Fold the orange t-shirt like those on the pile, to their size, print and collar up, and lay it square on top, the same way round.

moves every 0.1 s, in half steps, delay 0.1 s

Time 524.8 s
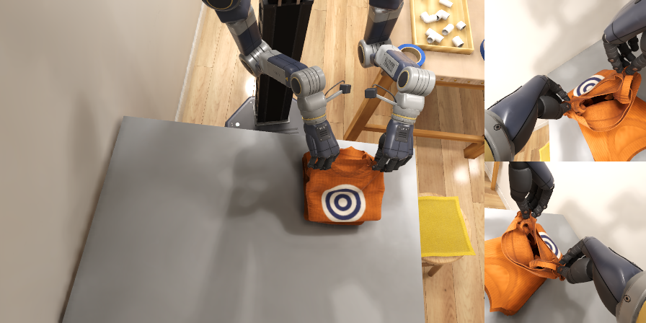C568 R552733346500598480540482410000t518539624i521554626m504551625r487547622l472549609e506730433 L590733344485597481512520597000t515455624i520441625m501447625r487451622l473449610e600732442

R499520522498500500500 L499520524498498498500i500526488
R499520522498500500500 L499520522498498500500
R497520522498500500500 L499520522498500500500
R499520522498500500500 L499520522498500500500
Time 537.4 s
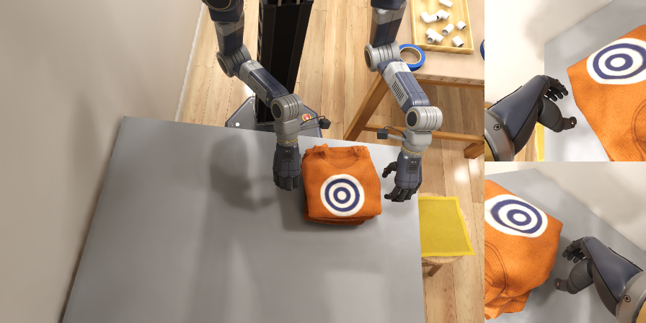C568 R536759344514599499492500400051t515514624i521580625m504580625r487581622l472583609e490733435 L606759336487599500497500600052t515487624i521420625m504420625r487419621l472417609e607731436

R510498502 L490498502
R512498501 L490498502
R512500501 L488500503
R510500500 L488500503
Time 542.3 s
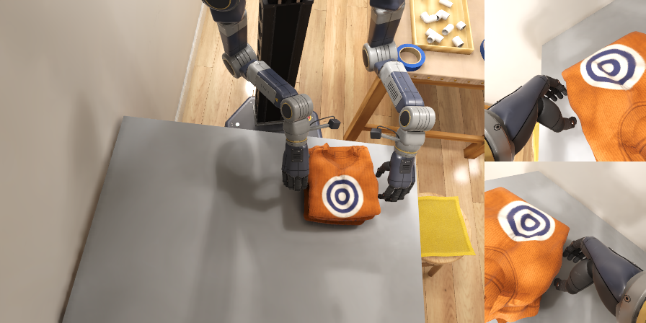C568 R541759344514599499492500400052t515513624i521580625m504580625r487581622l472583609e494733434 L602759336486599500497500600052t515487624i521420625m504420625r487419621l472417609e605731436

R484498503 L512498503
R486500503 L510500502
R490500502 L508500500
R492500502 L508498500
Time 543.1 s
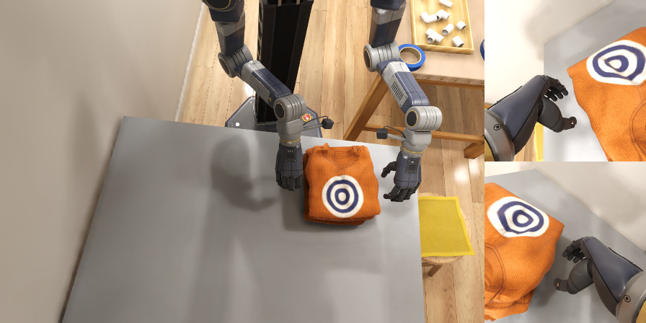C568 R537759344514599499492500400052t515513624i521580625m504580625r487581622l472583609e491733434 L606759336486599500497500600052t515487624i521420625m504420625r487419621l472417609e606731436

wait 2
R500500502500500498500t500504500i500496500m500496500r500496500l500496500 Lt500496500i500504500m500504500r500504500l500504500
Rt500512500i500488500m500488500r500488500l500489500 L500498500t500488500i500512500m500512500r500512500l500512500
R498498504500500496500r500488500l500489500 L500498500500500504500t500488500i500512500m500512500r500512500l500512500
R498498504500500494500t500507500i500494500m500497500r500494500l500495500 L500500500500500506500t500496500i500501500m500503500r500507500l500506500
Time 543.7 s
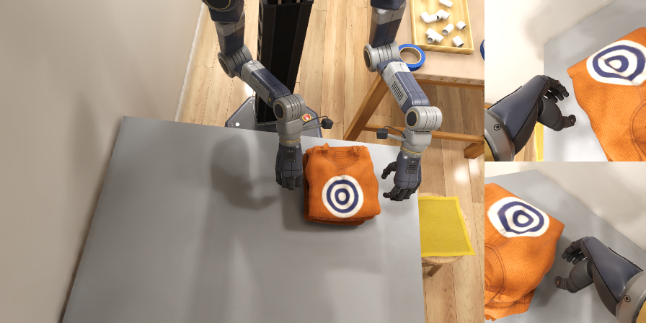C568 R537759345516599499492500400033t515522624i521570625m504570625r487571622l472573609e490733434 L605759336484599500497500600033t515477624i521430626m504430625r487429621l472427609e606731436

R498500504500500494500t501509498i500496499m500498499r500496500l500496500 L500500500500500506500t501489498i500506499m500502499r500504500l500504500
R498500504498500494500t500500501i500498500m500497500 L500498498500500506500t500499500i500504500m500503500
R498500504498500494500t500501501i500498501 L500498498500500506500t500498500
R500500506500500492500t501509498i500495499m500498500 L498498498500500508500t501487497i499507498m500504499e512496499
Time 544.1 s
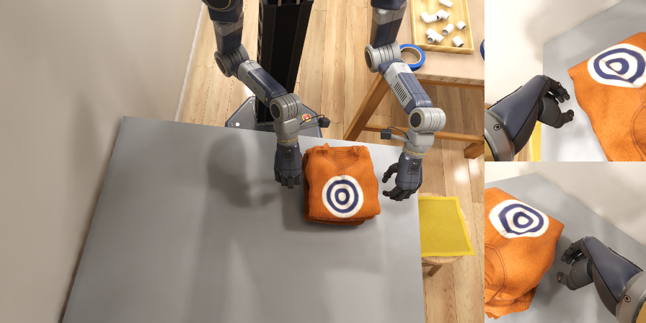C568 R537759345520598498492500400026t515526624i521567625m504567625r487567622l472569609e487733435 L606759335480598500497500600025t515473624i521434625m504433625r487433621l472431609e607731435

R500498506500500492500t503529490i500485496m500493498 L498500498500500508500t500500501i499500500m500501500
R498498506498500492500t500499500i501500500m500499500 L500500500500500506500i500498501
R498500504498500494500m500501501 L500498500500500506500t499507502i501496501
R498500504500500494500i500508502 L500498500
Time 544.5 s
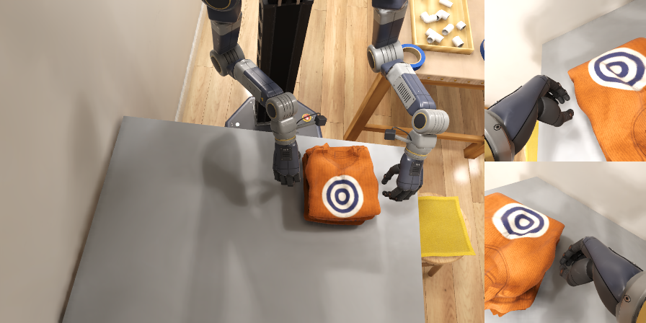C568 R538759346525597498492500400015t516534623i521563625m504565625r488567622l472569609e484733436 L605759335474597500497499600023t515472625i521434626m504434625r487433621l472431609e609730435

L498500500500500504500
R498500502500500498500
R500500502
R502500502 L498498502
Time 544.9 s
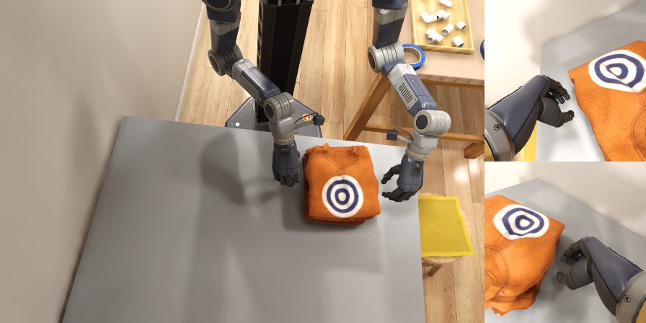C568 R538759346528596498492500400023t515527624i521566625m504566625r488567622l472569609e483733436 L605759335473596500497499600024t515473625i521433625m504434625r487433621l472431609e609730435

L496498502
R504498502 L494498502
R506498502 L492498502
R508500502 L492498502
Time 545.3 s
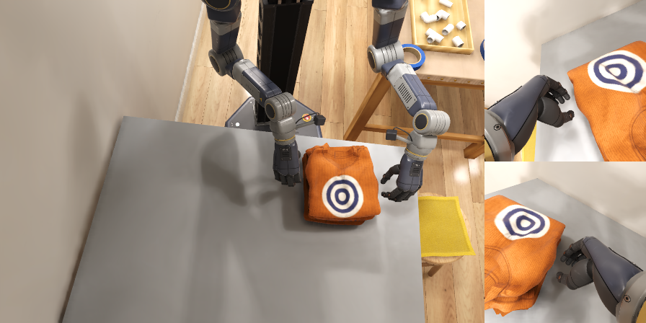C568 R539759346527596498492500400023t515527624i521566625m504566625r488567622l472569609e484733436 L604759335473596500497499600024t515473625i521433625m504434625r487433621l472431609e609730435

R508500502 L490498502
R508498502 L490498502
R510498500 L488500501
R510498500 L488500501
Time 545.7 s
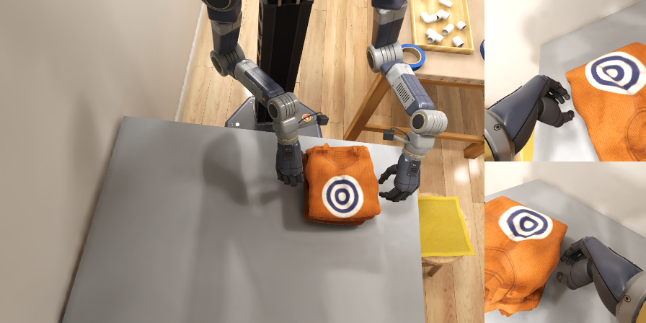C568 R541759346527596498492500400023t515527624i521566625m504566625r488567622l472569609e485733435 L602759335473596500497499600024t515473625i521433625m504434625r487433621l472431609e608730435

R510498502 L488498501
R510500502 L488498503
R510500500 L488500503
R510500500 L488498501
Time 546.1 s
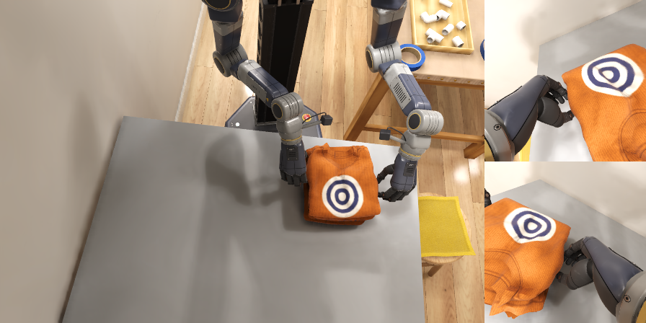C568 R543759346527596498492501400023t515527624i521566625m504566625r488567622l472569609e487733435 L600759335473596500497499600024t515473625i521433625m504434625r487433621l472431609e607731435

R510498502 L488498501
R510498502 L490498502
R508498502 L490498502
R506500500 L490500502
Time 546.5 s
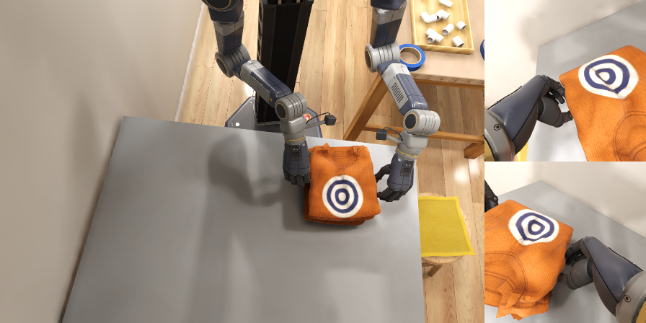C568 R546759346527596498492500400023t515527624i521566625m504566625r488567622l472569609e489733435 L598759335473596500497499600024t515473625i521433625m504434625r487433621l472431609e607731436

R506500500 L492500502
R504498502 L492500502
R502498502 Lt501500499
R502498502 L496500502
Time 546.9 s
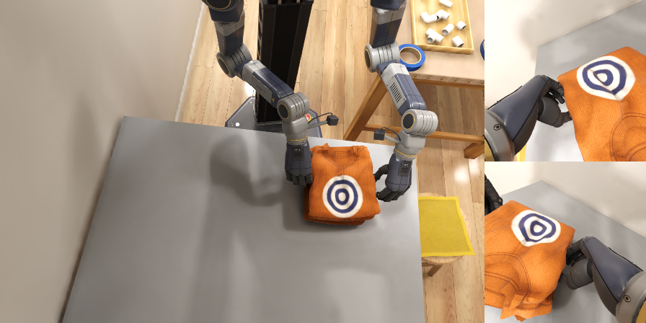C568 R547759346527596498492500400023t515527624i521566625m504566625r488567622l472569609e490733434 L597759335473596500497499600024t514472624i521433625m504434625r487433621l472431609e606731436

hold
R500500502 Lt501501500
hold
Lt501498500i500502500m500501500r500506500l500506500
Lt501493498i499504499m500502499
R498498502 Lt501488497i499507498m500503499
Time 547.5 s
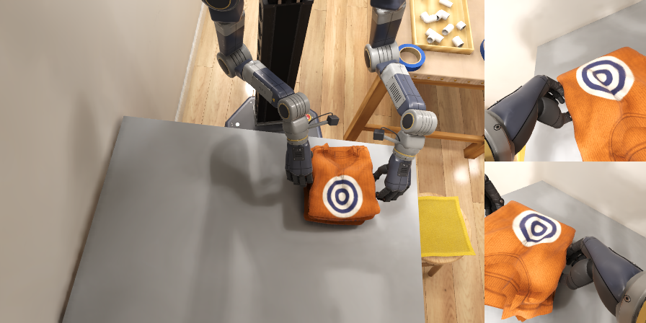C568 R547759346527596498492500400023t515527624i521566625m504566625r488567622l472569609e490733434 L596759335473596500497499600022t515472624i521434625m504434625r487436621l472434609e606731436

R496498502 L502498502t500491498i500505499r500502500
R492498502500500502500 L506498502498500498500t500497500i500502500
R488500501 L510498500t500502501i500499500r500502500l500501500
R484500501500500502500 L512498501500500498500t500504502i500499501m500501501r500502500l500502500
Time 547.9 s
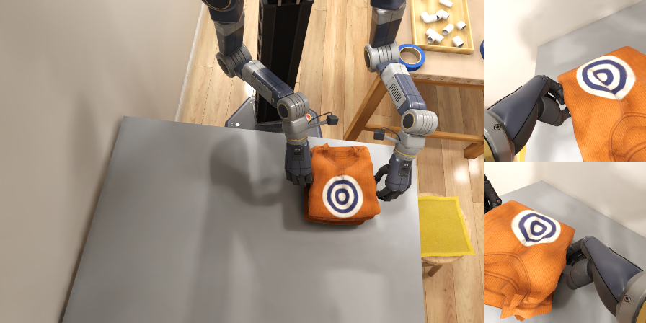C568 R546759346527596498492500400023t515527624i521566625m504566625r488567622l472569609e489733434 L597759335473596499497500600009t516463622i521440624m504437624r487439621l472437609e606731436

R482498503500500504500 L514498501500500496500i500499501r500502500
R480498503500500504500 L518498501500500494500t499503501l500502500
R478498503500500504500 L520496501m500501500r500502500l500502500
R478496501500500506500 L518496501500500496500t499506501i500495500m500496500r500492500l500492500
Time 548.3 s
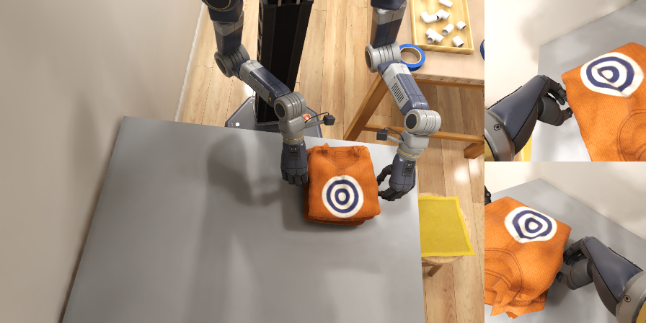C568 R542759346524597498492500400023t515527624i521566625m504566625r488567622l472569609e487733435 L601759334476597500497500600014t515467624i521438625m504438625r487441621l472439609e608730435

R482496501500500506500 L516496503500500494500
R490498502 L510496502
hold
hold
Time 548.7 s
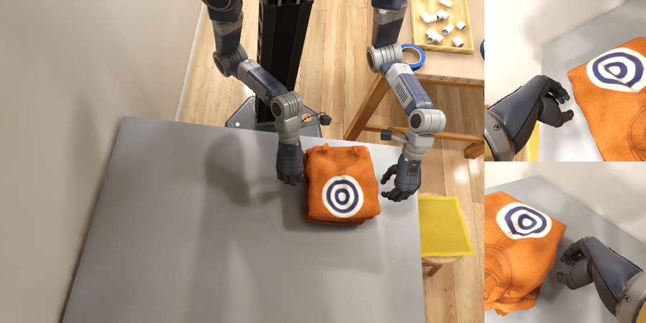C568 R539758346521598498492500400023t515527624i521566625m504566625r488567622l472569609e487733435 L604758334479598500497500600023t515472624i521434625m504434625r487433621l472431609e608730435

R498498502t500498500i500502500m500502500r500502500l500502500 L500496502t500502500i500499500m500499500r500499500l501499500
R496494502t500490500i500511500m500511500r500510500l500510500 L502494502t500510500i500491500m500491500r500491500l501491500
R492490502t500482500i500519500m500518500r500516500l500518500 L504490502498500498500t500518500i500483500m500482500r500483500l500483500
R490486502498500502500t500476500i500524500m500520500r500522500l499522498 L506486502t501524500i500477500m500477500r501477500l500480499
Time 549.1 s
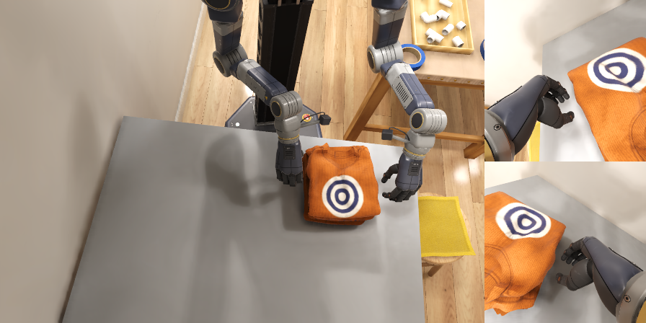C568 R538757346521598498492500400043t515518624i521576625m504576625r487576622l472580610e487733435 L605757334479598499497500600041t515481625i521425625m504425625r487425622l473422610e609730435

R488482501t500473500i500525500m500524500r500522501l500522494 L510482502498500498500t500526500i500474500m500474500r501478501l500480496
R486478501498500502500t500477499i500521499m500523500r500524500l501515494 L512478503t500524498i500480500m500477500r500477500l500484494
R482472503498498504500r500516499l501510495 L512472503498500498500l500488494
R480468503496498504500 L514468505496500496500i500494498r500491499l500492496
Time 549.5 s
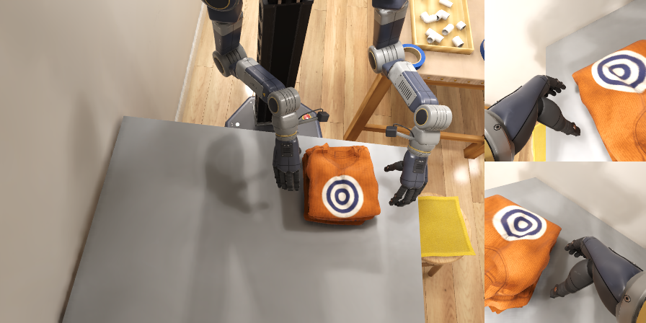C568 R535752346519598497493498400096t515490623i521605624m504604626r487605622l472602603e486733435 L608753335481598498497502600096t515510624i521397625m504396626r487396622l472400604e610730434

R480464505 L514464507496498496500i500497499
R478462507498500504500 L512460509496498496500l500499500
R478460509496500504500 L510458508
R479460511496498504500 L510460510498500496500
